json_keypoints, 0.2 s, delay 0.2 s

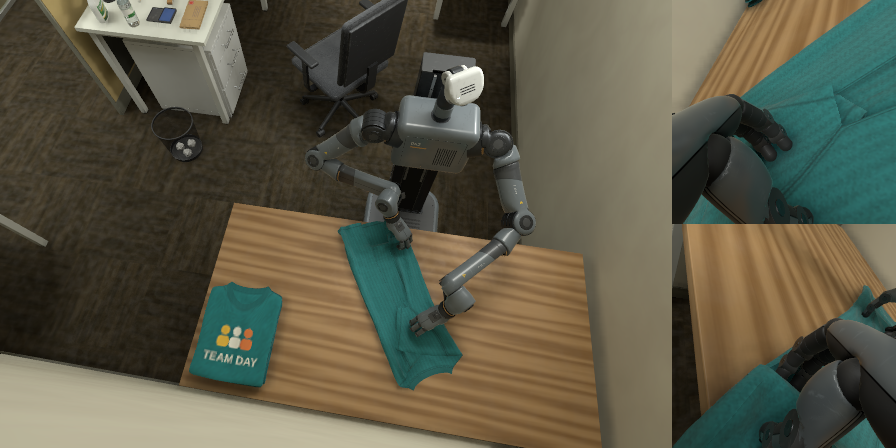R 346 -49 19, 0 -1 -100, 67 74 -1, 39, tips 16 18 123, 26 73 124, 6 74 124, -15 69 121. L 674 68 21, 0 0 -100, -61 79 0, 58, tips 16 -10 123, 27 -84 125, 6 -84 124, -16 -83 121. Base. Camera 1014 -209 1557, -41 -7 -91, -16 99 0
{"right": {"points": [346.0, -48.3, 139.3, 325.8, -71.5, 19.5, 365.4, -27.5, 19.0], "thumb": [16.1, 17.8, 123.1], "index": [25.9, 72.8, 124.3], "middle": [5.6, 74.2, 123.8], "ring": [-14.5, 69.0, 121.1]}, "left": {"points": [674.3, 67.7, 140.8, 650.7, 98.6, 20.8, 697.8, 37.0, 20.7], "thumb": [16.5, -9.7, 123.1], "index": [26.9, -83.5, 124.9], "middle": [5.6, -84.0, 124.3], "ring": [-15.8, -83.3, 121.0]}, "base": [0.0, 0.0, 0.000]}

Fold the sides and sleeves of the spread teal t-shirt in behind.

{"right": {"points": [347.5, -16.3, 137.2, 324.5, -36.0, 17.4, 370.1, 1.8, 17.0], "thumb": [16.6, 18.6, 123.0], "index": [26.4, 74.0, 124.8], "middle": [5.6, 74.2, 123.9], "ring": [-14.9, 68.9, 121.1]}, "left": {"points": [690.4, 50.7, 138.8, 670.4, 85.8, 19.1, 709.9, 17.2, 18.5], "thumb": [17.1, -9.3, 123.0], "index": [26.9, -84.3, 125.0], "middle": [5.6, -85.9, 124.8], "ring": [-16.3, -83.3, 121.0]}, "base": [-0.2, 0.0, 0.000]}
